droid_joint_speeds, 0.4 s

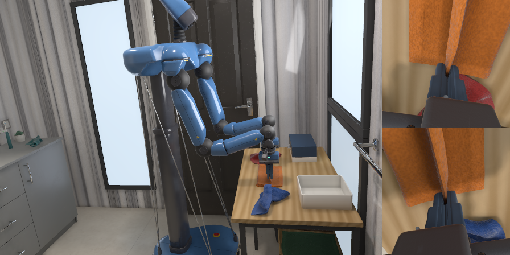R joints -10 9 98 0 -106 -84, 487 -145 55, 1 0 -100, 100 7 1, 4. L joints -19 10 97 0 -106 -67, 472 83 55, 1 0 -100, -100 -7 -1, 4. Torso joints 708. Base. Camera 639 -1604 712, -34 91 -25, 94 32 -11

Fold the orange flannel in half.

[0.02, 0.13, -0.33, 0.01, 0.19, -0.01, 0.96, 0.05, 0.12, -0.32, 0.01, 0.19, -0.04, 0.96, 0.000, 0.000, 0.000, 0.000]
